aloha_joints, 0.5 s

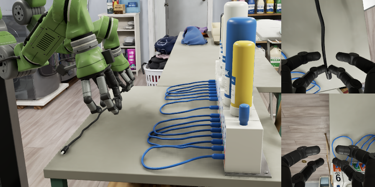R joints 31 -13 68 71 132 145 5, 487 -401 177, 29 0 -96, 0 100 0, 26, tips 18 -21 130, 18 21 130, -18 16 147, -18 -17 146. L joints -26 -38 73 74 37 -140 47, 400 116 71, 12 25 -96, -89 45 1, 26, tips 18 21 131, 18 -21 131, -18 -10 144, -18 8 144. Torso joints 709. Base. Camera 709 -1188 463, -17 94 -29, 98 17 -4
[-0.456, -0.659, 1.272, 1.296, 0.647, -2.440, 0.828, 0.21, 0.018, 0.021, 0.131, 0.018, -0.021, 0.131, -0.018, -0.010, 0.144, -0.018, 0.008, 0.144, 0.548, -0.222, 1.189, 1.240, 2.297, 2.533, 0.090, 0.21, 0.018, -0.021, 0.130, 0.018, 0.021, 0.130, -0.018, 0.016, 0.147, -0.018, -0.017, 0.146, 0.709, 0.000, 0.000, 0.000]

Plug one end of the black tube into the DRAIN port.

[-0.349, -0.156, 0.953, 1.122, 0.536, -2.147, -0.039, 0.21, 0.018, 0.021, 0.131, 0.018, -0.021, 0.130, -0.018, 0.008, 0.135, -0.018, -0.010, 0.133, 0.549, -0.223, 1.190, 1.240, 2.297, 2.534, 0.089, 0.21, 0.018, -0.021, 0.131, 0.018, 0.021, 0.131, -0.018, 0.017, 0.147, -0.018, -0.016, 0.146, 0.709, 0.000, 0.000, 0.000]
